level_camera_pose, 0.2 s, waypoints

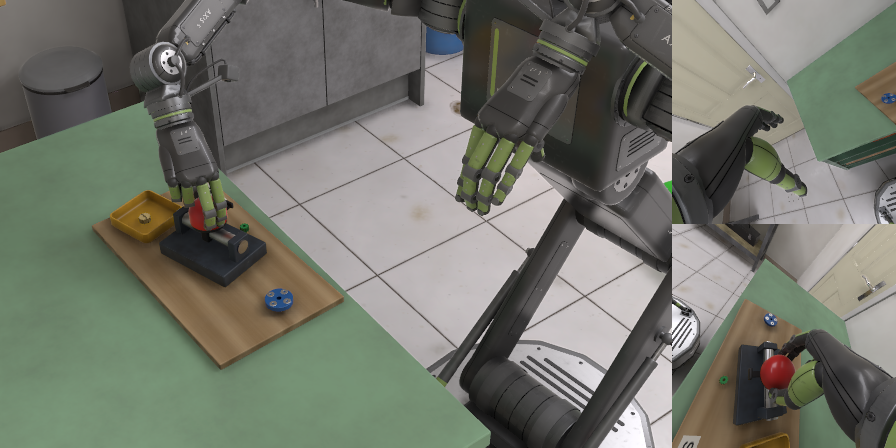R -228 923 1173, 0 100 0, 41 0 -91, 51, tips 14 14 124, 24 80 126, 6 79 126, -10 42 56, -22 42 51. L 167 663 892, 0 100 0, 76 0 65, 96, tips 15 12 123, 21 -106 124, 4 -106 125, -13 -107 122, -28 -104 102. Base. Camera 1847, -2 63 77, 100 3 0
R443731543500600500541500409051t500500500i500500500m500500500r500500500l500500500 L542666473500600500576500565096t500500500i500500500m500500500r500500500l500500500 B500500500

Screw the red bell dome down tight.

R443731543500600499542500409036t504521497i499490499m500489497l501499501
